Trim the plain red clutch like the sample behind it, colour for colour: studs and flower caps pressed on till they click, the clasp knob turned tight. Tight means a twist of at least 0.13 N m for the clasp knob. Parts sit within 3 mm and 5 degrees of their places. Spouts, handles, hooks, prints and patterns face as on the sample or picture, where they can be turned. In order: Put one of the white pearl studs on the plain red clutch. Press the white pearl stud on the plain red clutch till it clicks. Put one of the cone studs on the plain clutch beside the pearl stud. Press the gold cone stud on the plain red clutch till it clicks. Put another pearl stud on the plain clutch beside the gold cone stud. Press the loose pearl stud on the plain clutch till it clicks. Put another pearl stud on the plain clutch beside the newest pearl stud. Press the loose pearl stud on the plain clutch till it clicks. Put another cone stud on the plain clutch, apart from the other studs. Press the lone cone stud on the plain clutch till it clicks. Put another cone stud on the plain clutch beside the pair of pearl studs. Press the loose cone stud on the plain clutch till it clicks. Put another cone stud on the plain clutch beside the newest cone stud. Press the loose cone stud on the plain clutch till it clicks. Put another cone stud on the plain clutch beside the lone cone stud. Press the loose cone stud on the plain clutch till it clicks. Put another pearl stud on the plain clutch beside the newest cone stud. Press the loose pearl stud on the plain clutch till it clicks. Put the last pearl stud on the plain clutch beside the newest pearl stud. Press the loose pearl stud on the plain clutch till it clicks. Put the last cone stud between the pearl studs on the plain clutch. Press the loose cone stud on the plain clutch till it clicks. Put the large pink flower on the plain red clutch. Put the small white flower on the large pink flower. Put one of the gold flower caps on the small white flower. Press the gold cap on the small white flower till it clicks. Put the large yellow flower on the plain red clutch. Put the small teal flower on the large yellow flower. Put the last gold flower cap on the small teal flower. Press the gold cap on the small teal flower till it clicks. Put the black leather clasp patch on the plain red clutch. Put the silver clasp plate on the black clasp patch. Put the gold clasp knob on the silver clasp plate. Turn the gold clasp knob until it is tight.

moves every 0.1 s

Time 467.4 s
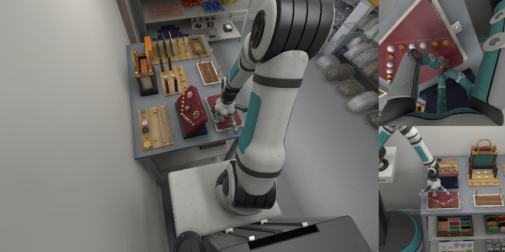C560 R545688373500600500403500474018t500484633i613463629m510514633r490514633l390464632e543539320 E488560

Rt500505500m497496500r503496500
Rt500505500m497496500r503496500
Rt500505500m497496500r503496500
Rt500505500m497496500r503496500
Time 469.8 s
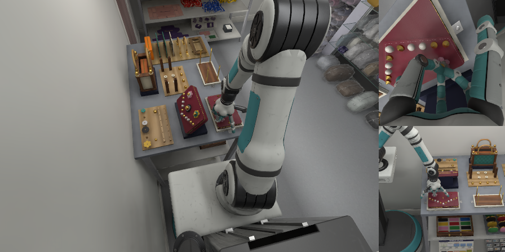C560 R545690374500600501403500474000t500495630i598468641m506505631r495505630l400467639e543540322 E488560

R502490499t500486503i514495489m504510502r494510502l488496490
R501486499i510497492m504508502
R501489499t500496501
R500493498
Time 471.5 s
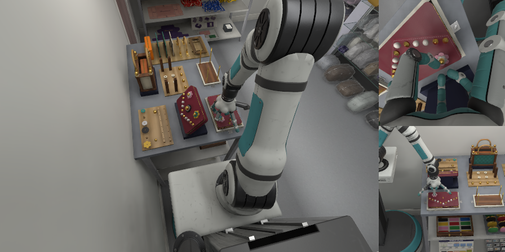C560 R545682373500600500403500474024t500479633i612464630m512516632r488516632l388463630e543536316 E488560

R494465496t500491500m505507500r495508500
R487456493t500494500
R478454490500501500500
R469458487
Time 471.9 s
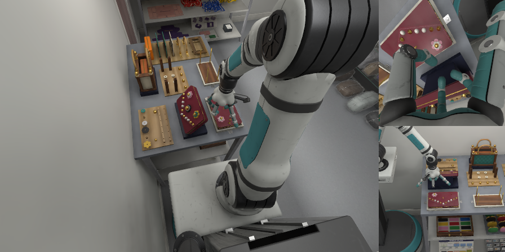C560 R538664370500600501403501475039t500472632i612464630m516522632r484522632l388463630e541529301 E488560

R461467484
R455476482
R451486482
R448494481
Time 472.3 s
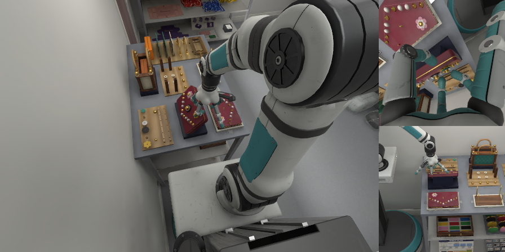C560 R518655363501600501403501475040t500472633i612464630m516522632r483523632l388463630e538526289 E488560

R448502481
R448508482
R449512482
R449516482
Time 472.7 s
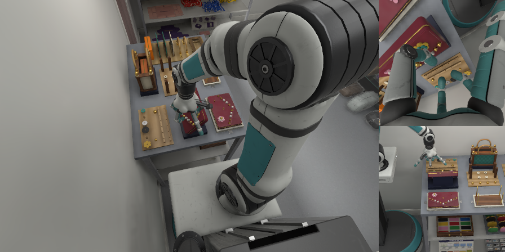C560 R496659355501600501403501475040t500472633i612464630m516522632r483523632l388463630e533527289 E488560

R450519483
R451521483
R452523483500501501500
R453525483
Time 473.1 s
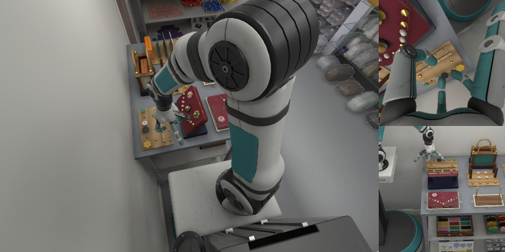C560 R475668348501600501403501476040t500472633i612464630m516522632r483523632l388463630e522530295 E488560

R454527484
R455530484
R457532484
R460534484
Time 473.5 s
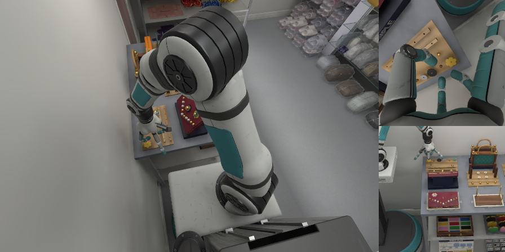C560 R456681341501600500403501476040t500472633i612464630m516522632r483523632l388463630e507537301 E488560

R467533487
R476531491
R487523494
R495514497
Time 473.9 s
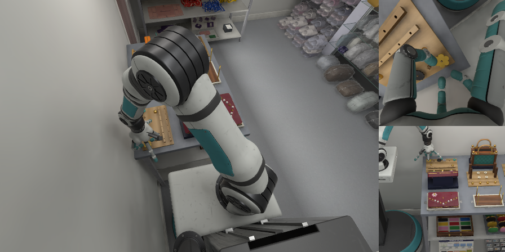C560 R447692337501600500403501476040t500472633i612464630m516522632r483523632l388463630e496545304 E488560

R500507499
R501503500500500501500
hold
hold
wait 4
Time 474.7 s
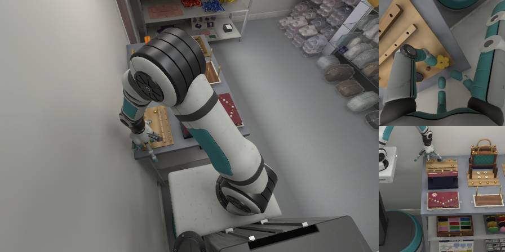C560 R447694337500600500403500476040t500472633i612464630m516522632r483523632l388463630e494546305 E488560

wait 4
R501504500500501500500
R501509500
R501511500
R501510500
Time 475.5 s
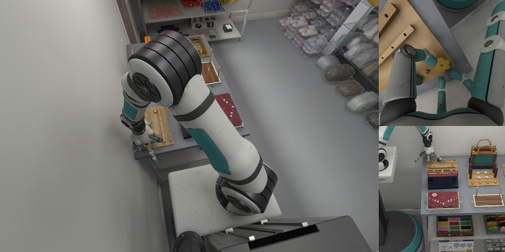C560 R447697338500600500403500477040t500472633i612464630m516522632r483523632l388463630e492548306 E488560

R501507499
R501505499
hold
hold
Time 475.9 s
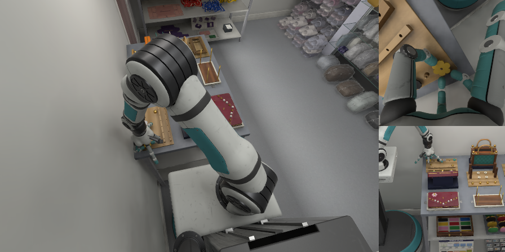C560 R447700338500600500403500477040t500472633i612464630m516522632r483523632l388463630e491550307 E488560

Rt500502500m499499500r501499500
Rt500505500m497496500r503496500
Rt500505500
Rt500505500m497496500r503496500
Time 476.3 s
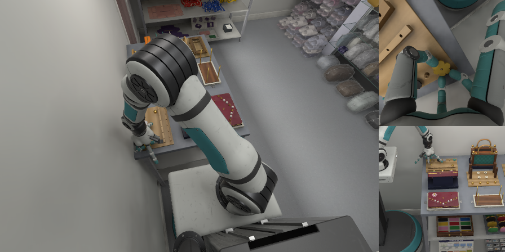C560 R447700338500600500403500477032t500476633i612464630m514519633r486520632l388463630e491550307 E488560

Rt500499500m499500500r503496500
Rm500501500
Rt500501499m499499499r500500499
Ri499500500r499501499l502501502
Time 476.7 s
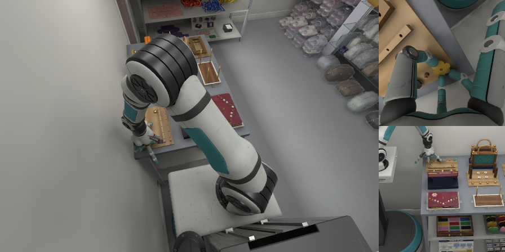C560 R447700338500600500403500477031t500476633i612464630m513519633r487518633l388463630e491550307 E488560

hold
Ri499500500l503501503
hold
hold
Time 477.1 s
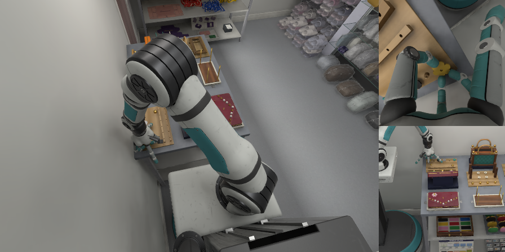C560 R447700338500600500403500477031t500477633i607465635m513519633r486519632l390464632e491550307 E488560

R501497499l500500499
R501495499
R501493499l500500499
R502491500l500500501
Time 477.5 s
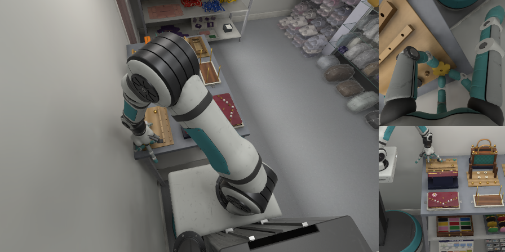C560 R447698338500600500403500477030t500477633i606465635m513519633r486519632l391465632e492549307 E488560

R505485503
R510478507
R518470515
R527465521
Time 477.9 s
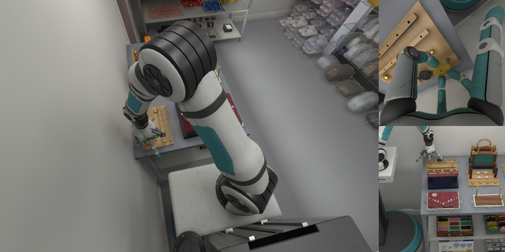C560 R452688342500600500403500476030t500477633i606465635m513519633r486519632l391465633e498544305 E488560

R532464525l499500499
R535466526
R537467526
R537468526500501500500l501500500
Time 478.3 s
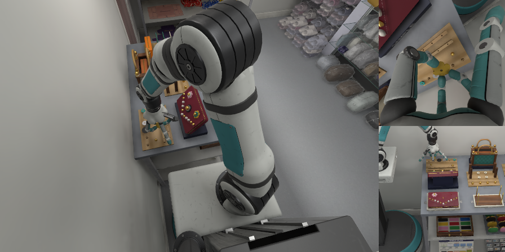C560 R467673354500600500403500477030t500477633i606465635m513519633r486519632l390465632e512536303 E488560

R539469525500502500500
R540471525500504499500
R541472525500509499500
R541473526500515499500
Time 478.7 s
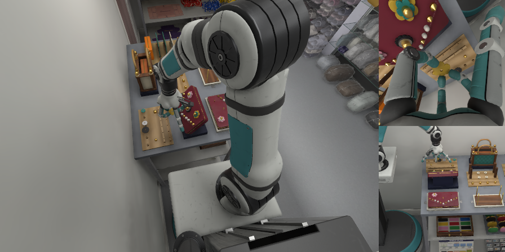C560 R483661365500600500401499487030t500477633i606465635m513519633r486519632l392465633e523531301 E488560

R543475526501518500500
R544477526501518500500
R544480527500518499500
R545483528500518499500
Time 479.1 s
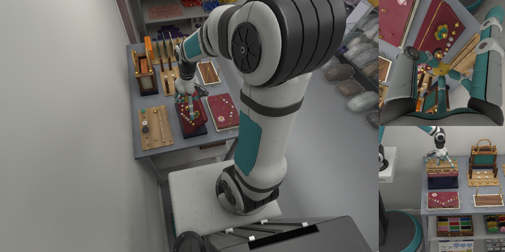C560 R501652377500600500401500514030t500477633i606465635m513519633r486519632l392465633e530530300 E488560

R546488529500518499500
R546492529500518500500
R545500530500518500500
R545506531501518499500
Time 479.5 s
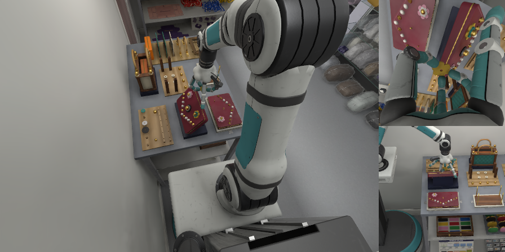C560 R520651390499600499408500540030t500477633i606465635m513519633r486519632l392465633e535531305 E488560

R542516530501518499500
R538525527500518499500
R531536523500518500500
R523542519501517500500
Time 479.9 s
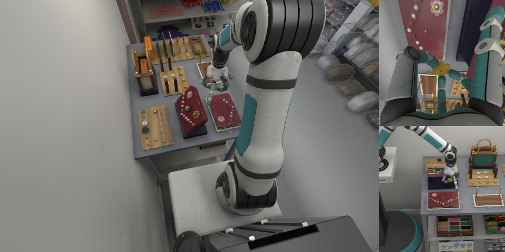C560 R535663401499600499422500562030t500477633i606465635m513519633r486519632l392465633e539538318 E488560

R515542512501515499500
R508537506501512499500
R504527502
R501516500501502500500
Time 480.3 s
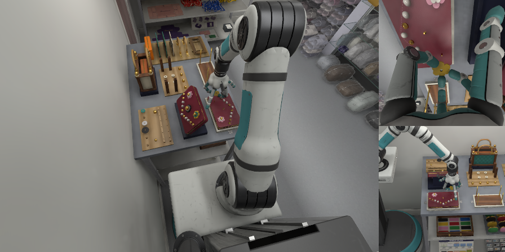C560 R538677404500600500431500573030t500477633i606465635m513519633r486519632l392465633e540545328 E488560

R500508499
R500503499
hold
hold
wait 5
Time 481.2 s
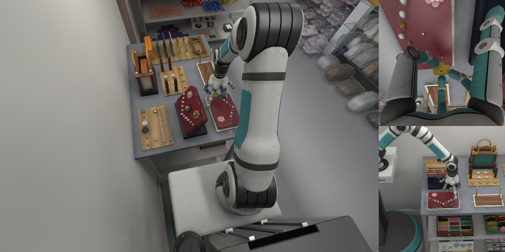C560 R538679404500600500432500573030t500477633i606465635m513519633r486519632l392465633e540546330 E488560

R501506499
R501513499
R500518499r501499500
R500518499
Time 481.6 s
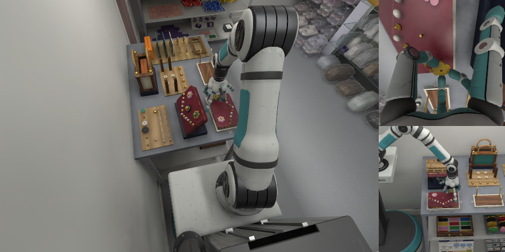C560 R538685404500600500432500573030t500477633i606465635m513519633r486519632l392465633e540549332 E488560

R500517499
R501514499
R501510499
R501506499
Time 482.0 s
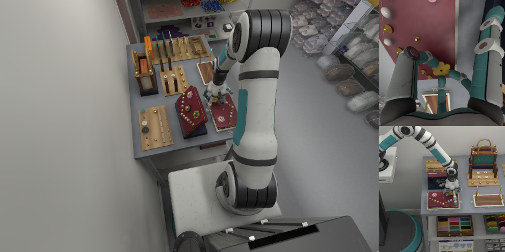C560 R538691404500600500432500573030t500477633i606465635m513519632r486519632l392465633e540552335 E488560

hold
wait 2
R500500499
R500501499
R500502499
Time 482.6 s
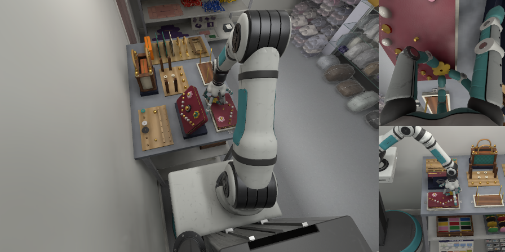C560 R538691404500600500432500573030t500477633i606465635m513519632r486519632l392465633e540552336 E488560

hold
R501501499
R501502499
hold
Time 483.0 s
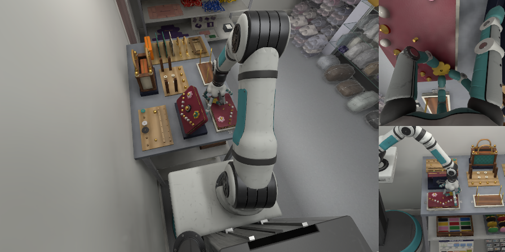C560 R538692404500600500432500573030t500477633i606465635m513519632r486519632l392465633e540553337 E488560

hold
hold
R501500499
R501501499
hold
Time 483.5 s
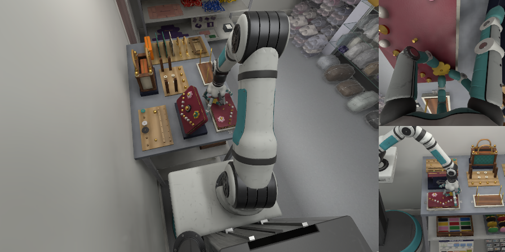C560 R538693404500600500432500573030t500477633i606465635m513519632r486518632l392465633e540553337 E488560

R500501500
hold
Ri503499497m500499500
R501499499i501500499
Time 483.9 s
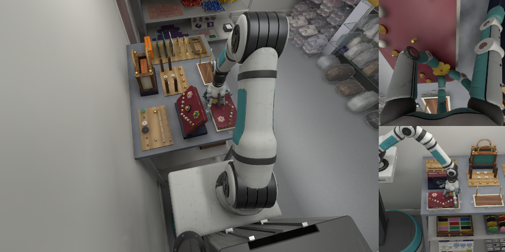C560 R538693404500600500432500573030t500477633i606465635m513518632r487518632l392465633e540554337 E488560

Rt500499500i501500500m500501500r500501500
Rr499501500
Rt500499500m501502500
Rt500498500i501500500r499502500
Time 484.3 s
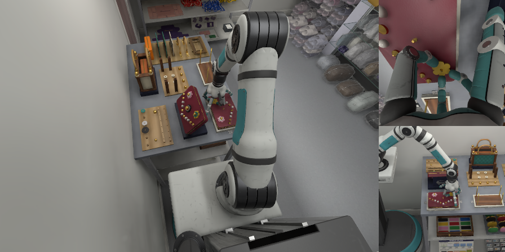C560 R538693404500600500432500573032t500476633i606466635m514519633r486519632l392465633e540554337 E488560

Rt500496500i501500500m502503500r498503500
Rm502503500
Rt500498500i503499497m502502500l498499498
Ri505498496r499501500l497499497
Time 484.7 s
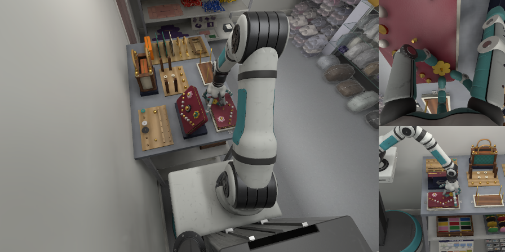C560 R538693404500600500432500573039t500472633i607466635m516522633r484522632l392465632e540554337 E488560

Ri505498495l497499498
Ri504499497
hold
Rl499500499
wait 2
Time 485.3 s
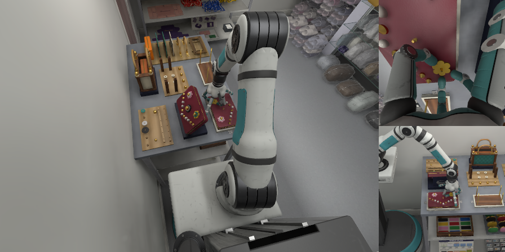C560 R538693404500600500432500573040t500472633i613464630m516522633r484522633l388464629e540554337 E488560

R500497499
R500494499
R501490499
R501485499500499500500t500502500m499498500r501499500
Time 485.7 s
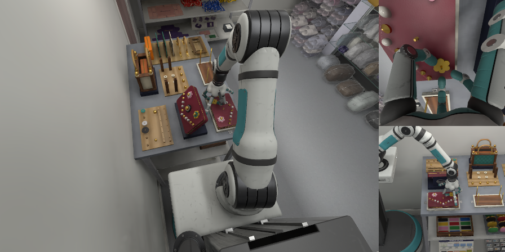C560 R538691404500600500431500573040t500472633i612464630m516522633r484522633l387464629e540552336 E488560

R500477499500496500500t500505500m497496500r503496500
R498469500500491500500t500505500m497496500
R495460499500487500500t500500499m500499500r500499500
R491453499500485500500t500506496i498500501m497495497r503496497l502501502
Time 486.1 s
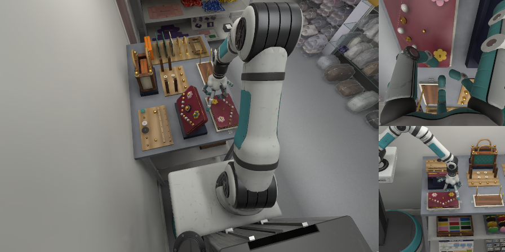C560 R536676404500600501422500562032t500476632i612464630m514519633r486519632l387464629e539546329 E488560

R483451498500484500500t500501500i500499499m499499500r501499500l500499500
R475454498499484500500t500502499i500499500m498498498r502497498l501500501
R466461497499484500500t500507496i497501503m495493496r505493496l504501503
R459470496500483500500t500500501i501500500m499500500r500499500l499500500
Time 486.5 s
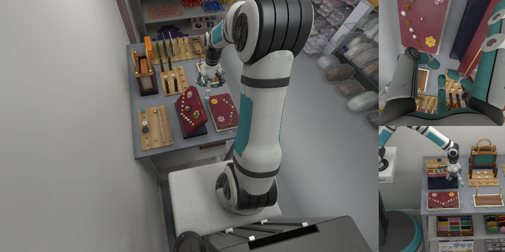C560 R524658403501600500409500542020t500482629i611464631m510514630r489514629l390464631e536539320 E488560

R453480494500483501500t500504498i497501502m497497498r502497498l502501502
R450489493500484501500t500496503i502500498m503504503r497504503l497499498
R449497493500484500500
R449503493500483500500t500496503
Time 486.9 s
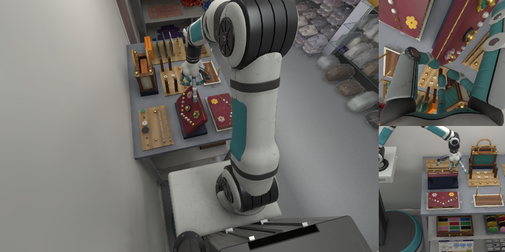C560 R503655401501600500402501518026t500479632i612464630m512517632r487517632l387463629e529538317 E488560

R450508492500483501500
R451512492500484501500
R452515492500484501500
R453518491500484501500
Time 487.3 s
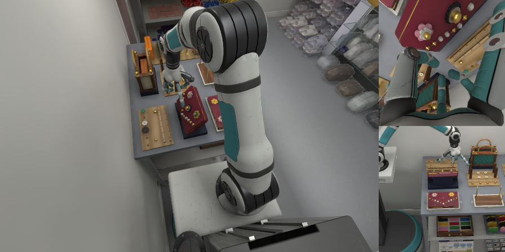C560 R481661397500600500400500493028t500478633i612464630m513518632r487518632l387463629e520542320 E488560

R453519492500484501500
R454521492500485500500
R455523492500490500500
R456525493500496501500
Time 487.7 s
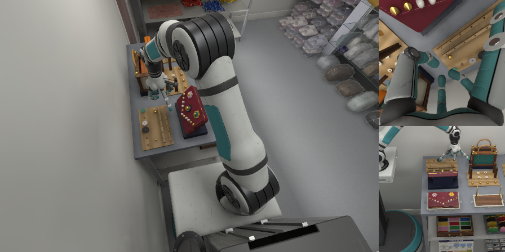C560 R461670394501600500403501476028t500478633i612464630m513518632r487518632l387463629e509549323 E488560

R457526493
R458528493
R459529494
R462530495
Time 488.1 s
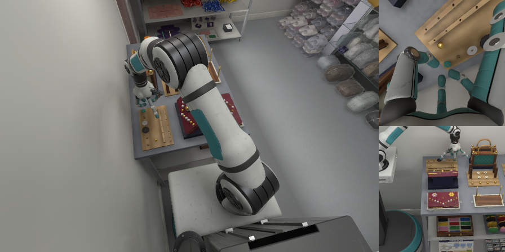C560 R443683392501600500403500476028t500478633i612464630m513518632r487518632l387463629e498560327 E488560

R470528496
R478524497
R488516498
R495510499
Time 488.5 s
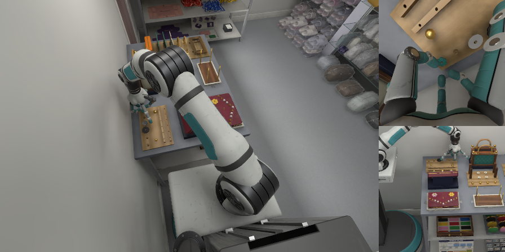C560 R435693391500600500403500476028t500478633i612464630m513518632r487518632l387463629e491570329 E488560

R499504500
R501502499
hold
hold
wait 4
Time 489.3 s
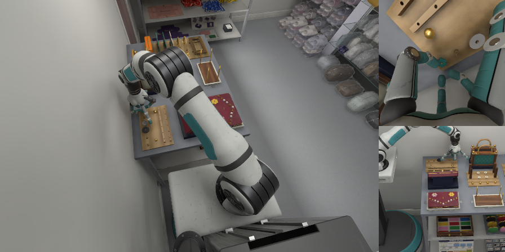C560 R434694391500600500403500476028t500478633i612464630m513518632r487518632l387463629e490571330 E488560

R501504500
R500509500500501500500
R501511499500502500500
R501509499
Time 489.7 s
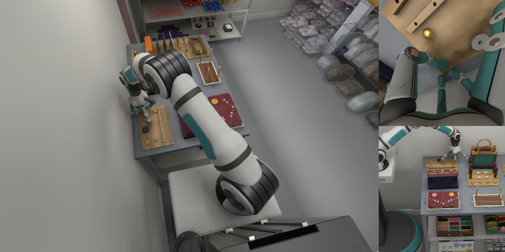C560 R434697391500600500403500477028t500478633i612464630m513518632r487518632l387463629e489573330 E488560

R501507499
R501504500
R501501500
hold
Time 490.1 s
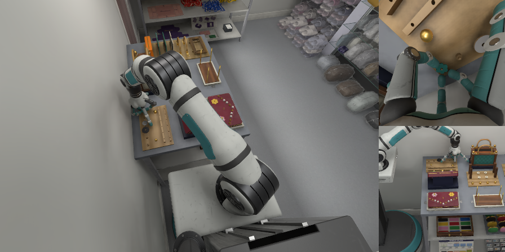C560 R434700391500600500403500477028t500478633i612464630m513518632r487518632l387463629e489575331 E488560

Rt500502500m499499500r501499500
Rt500505500m497496500r503497500
Rt500505500
Rt500505500m497496500r503496500
Rt500500499m500499500r503496500
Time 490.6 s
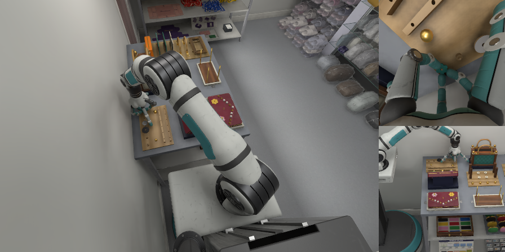C560 R434700391500600500403500477020t500482633i612464630m511515633r489515633l387463629e489575331 E488560

Rt500501499m499499499r500499500
Ri499500501r500500499l502501501
R501499499i498500502r499501499l502501502
Ri497501503l503501503
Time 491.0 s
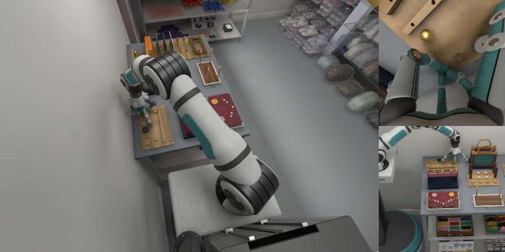C560 R434700391500600500403500477020t500482633i612464630m510514633r489514632l389464630e489575331 E488560

hold
hold
R501497499l501500500
R501494499
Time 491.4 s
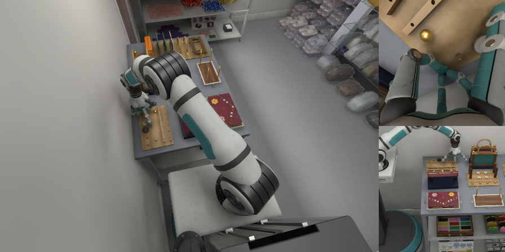C560 R434700391500600500403500477020t500482633i609465632m510514633r489515632l390464632e489574331 E488560

R501492499
R501491499
R504484500500502500500
R510476500500503500500
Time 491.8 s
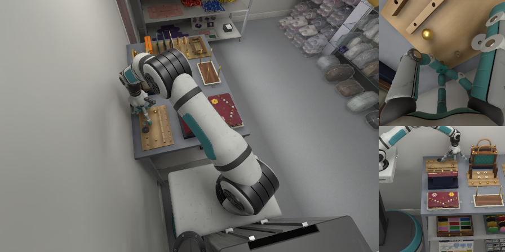C560 R434695391500600500402500478020t500482633i609465632m510514633r489515632l394465635e490572330 E488560

R521467500500504500500
R531462501500505500500
R539461503500506500500
R543464503500507500500
